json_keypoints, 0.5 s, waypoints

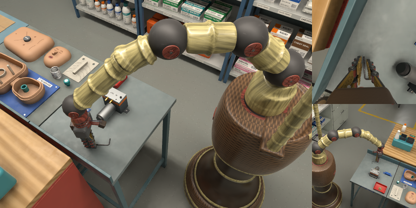R 662 362 24, 0 0 -100, 36 -93 0, 16. Base. Camera 198 716 1017, 23 -54 -81, -92 -39 -1
{"arm": {"points": [662.3, 361.5, 143.6, 655.6, 378.3, 23.6, 668.5, 344.8, 23.5]}, "base": [0.0, 0.0, 0.000]}

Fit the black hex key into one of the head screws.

{"arm": {"points": [661.0, 361.4, 133.3, 656.0, 374.7, 13.3, 666.0, 348.6, 13.2]}, "base": [-0.1, 0.0, 0.000]}
